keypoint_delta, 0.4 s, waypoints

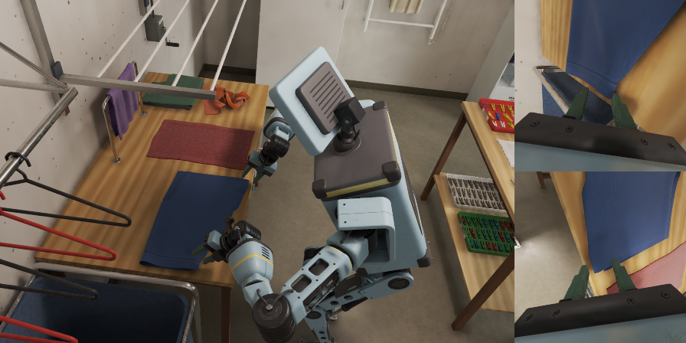R 39 1155 1185, -47 88 6, -87 -47 11, 43. L -119 1150 789, -70 71 7, 71 70 -9, 42. Base. Camera 1994, 4 69 73, 100 -6 0

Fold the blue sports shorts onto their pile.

R467451490565509491535531494 L458452515554526494521535497
